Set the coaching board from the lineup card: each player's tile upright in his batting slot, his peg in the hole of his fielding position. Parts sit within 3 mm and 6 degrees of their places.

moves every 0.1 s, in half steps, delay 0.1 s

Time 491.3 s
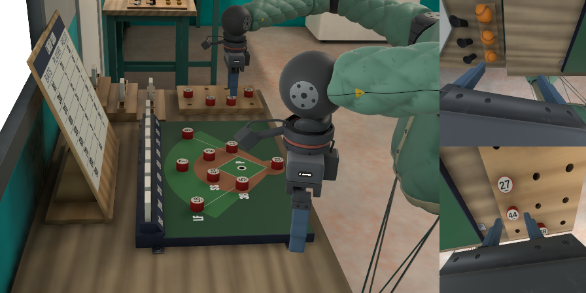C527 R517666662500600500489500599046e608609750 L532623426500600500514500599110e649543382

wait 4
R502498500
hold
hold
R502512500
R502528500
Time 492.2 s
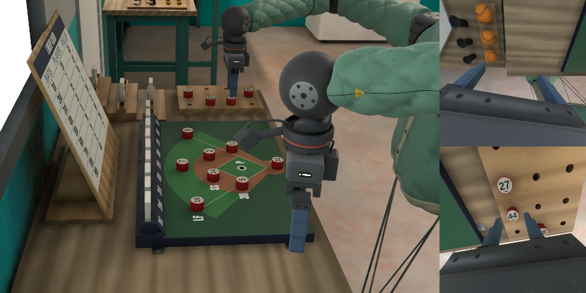C527 R516666662500600500489500599046e607609750 L532623426500600500514500599110e649543382

R502532500
R502528500
R502520500
R502510502e494500498
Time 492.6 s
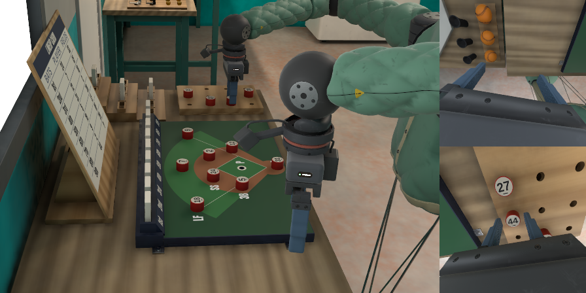C527 R517673662500600500489500599046e607612750 L532623426500600500514500599110e649543382

R502504502e494498498
Re494500498
hold
R502498500500500500460
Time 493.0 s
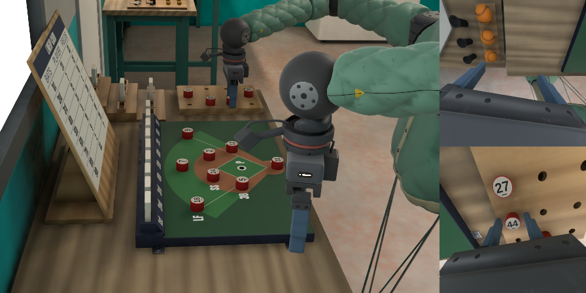C527 R517674662500600500489500599046e607611750 L532623426500600500514500599110e648542382

R502498500500500500460
R502498500498500500460
R502498500498500500463
R502498502500500500500
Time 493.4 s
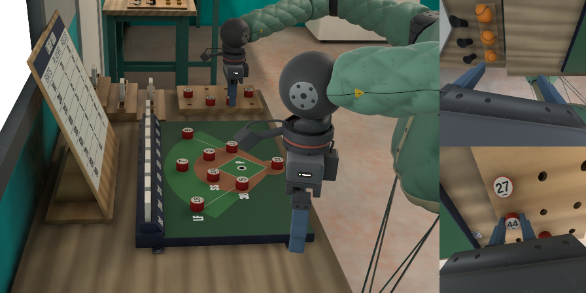C527 R516674662500600500489500599028e607611750 L532623426500600500514500599110e648542382

hold
hold
R502498500
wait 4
R502480500
R502464498
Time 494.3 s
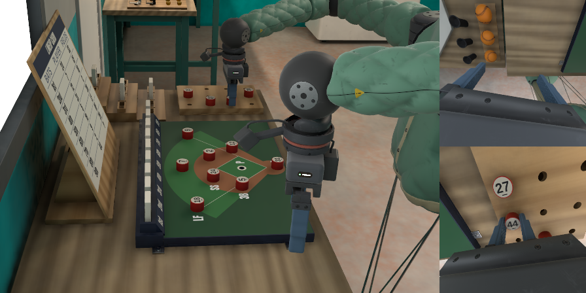C527 R517674662500600500489500599028e607611750 L532623426500600500514500599110e648542382

R503454488
R504454472
R504462442
R504474412e428490475
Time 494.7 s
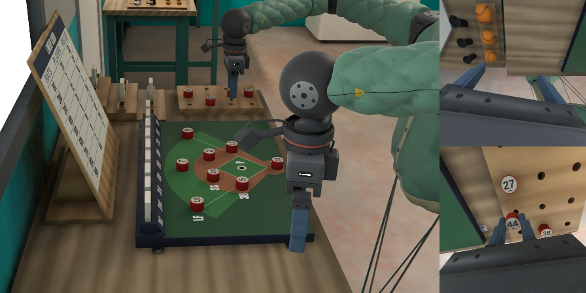C527 R517665658500600500489500599028e602609748 L533623426500600500514500599110e648542382

R506482396e410488463
R506486394
R508490394
R508488394
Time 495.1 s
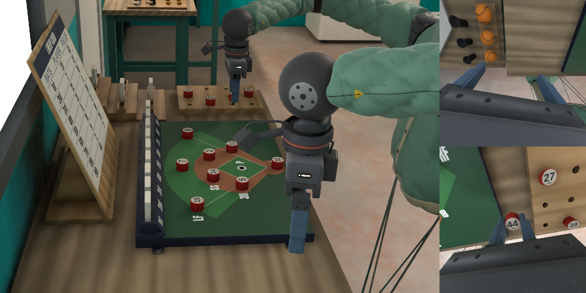C527 R517662635500600500489500599028e583607739 L532623426500600500514500599110e649542382

R508492396
R508492392e403496433
R508490392e405492429
R508490394e409496425
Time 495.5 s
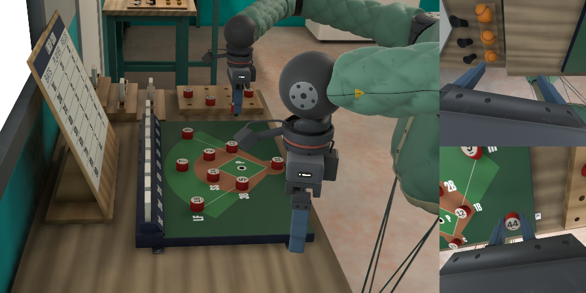C527 R518660611500600500489500599028e562606726 L532623426500600500514500599110e649542382

R508492394e412502417
R508490394e414502413
R508490396e420500412
R507492398e425498406
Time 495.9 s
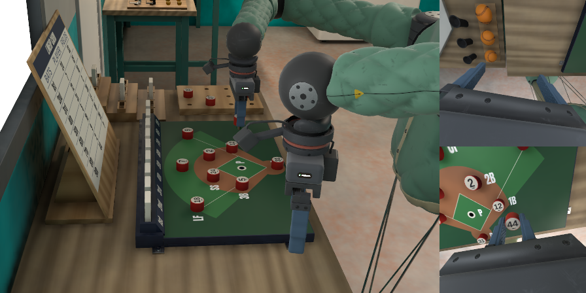C527 R520659587500600500489500599028e544606707 L532623426500600500514500599110e649542382

R507496406e434498411
R506498418
R505502436498502500500
R503506454
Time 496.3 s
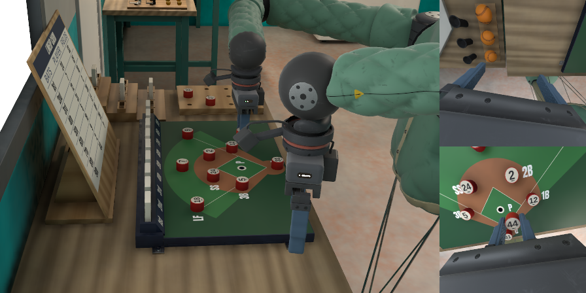C527 R520658567500600500489500599028e532605691 L532623426500600500514500599110e649542383

R504510474
R503510490
R502510498
R502508500
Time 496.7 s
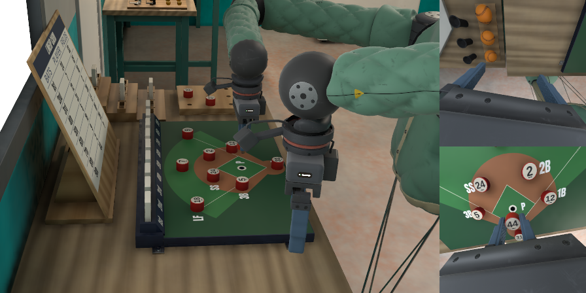C527 R521661561500600500490500600028e530607687 L532623426500600500514500599110e649542383

hold
R502498502
hold
hold
hold
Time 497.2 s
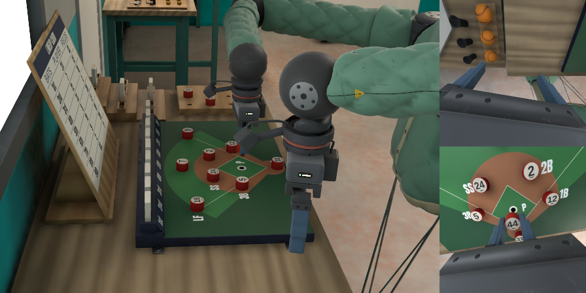C527 R521662561500600500490500600028e530608687 L532623426500600500514500599110e649542383

hold
R504512502
R504526502
R502532502
R502534502
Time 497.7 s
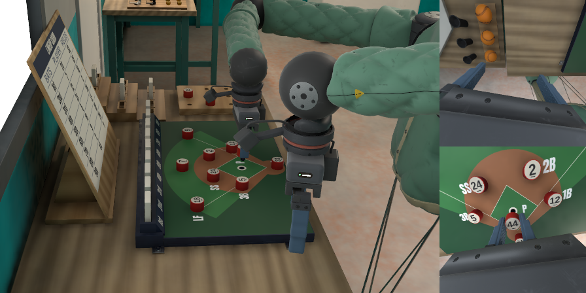C527 R521667562500600500490500600028e530611687 L532623426500600500514500599110e649542383

R504532502
R502528502
R502518502
R502512502
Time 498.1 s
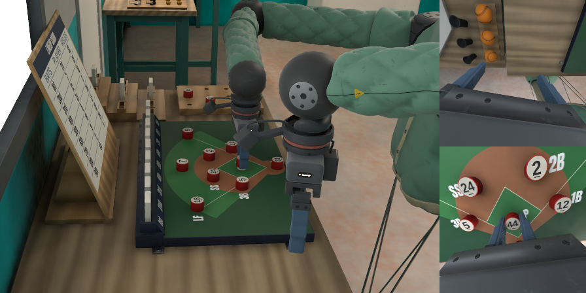C527 R521674562500600500490500600028e530615687 L532623426500600500514500599110e649542383

R502504502
hold
hold
R502498500500500500518
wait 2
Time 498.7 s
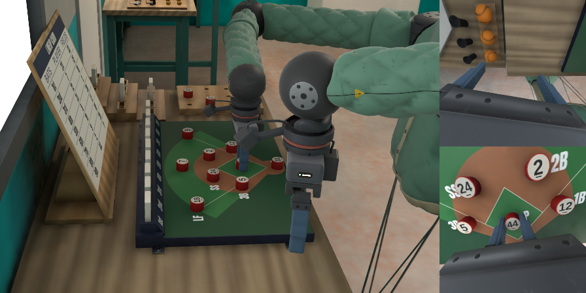C527 R521674562500600500490500600029e530615687 L532623426500600500514500599110e649542383

hold
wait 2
R504496502
R504494502
R502486502
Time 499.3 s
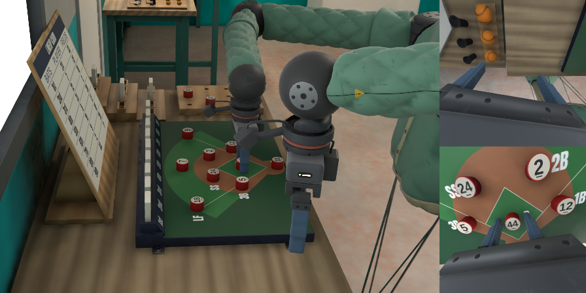C527 R521674562500600500490500600046e530615687 L532623426500600500514500599110e649542383

R502472502
R500450494
R497426482
R494412471500498504540e480446466 Le484504495
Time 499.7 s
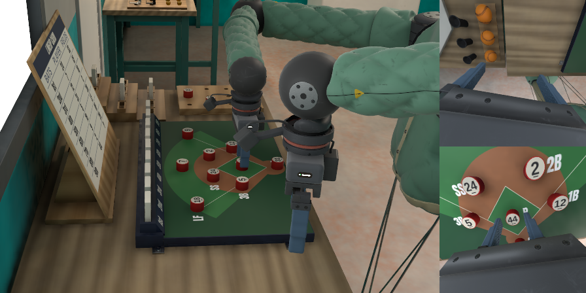C527 R520666561500600500490500600046e529610686 L532623426500600500514500599110e649542383

R493406463499496510540
R491404459497494514540
R489406459497494514540
R487408459497494514523
